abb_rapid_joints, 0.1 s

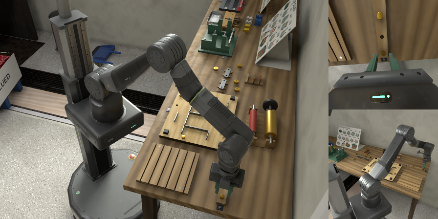R joints -10 57 57 0 65 -110, 704 52 43, 0 0 -100, 86 51 0, 32. Torso joints 474. Base. Camera 1048 -541 1039, -55 49 -68, 67 74 0
MoveAbsJ [-10.3,57.4,57.3,0.3,65.3,-110.3], vmax, fine, tool0;
g_MoveTo 32.4;
Set_torso [473.7];
Set_base [0.0,0.0,0.0];

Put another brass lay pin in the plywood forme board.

MoveAbsJ [-10.3,57.9,57.5,0.3,64.6,-110.3], vmax, fine, tool0;
Set_base [-0.2,-0.1,0.0];
